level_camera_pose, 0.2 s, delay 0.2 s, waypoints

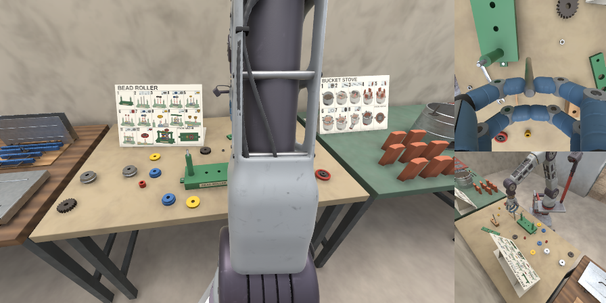R 42 329 621, 1 100 0, -14 0 99, 6, tips 18 -12 131, 18 11 131, -18 5 129, -18 -5 129. Head -56 37. Camera 530, 0 60 80, 100 0 0
R511582405501600500486500599006t500500500i500500500m500500500r500500500 E500500

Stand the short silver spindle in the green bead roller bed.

R491587385501600500486500599000t500512492i500480486m500483489r500517488 E501500
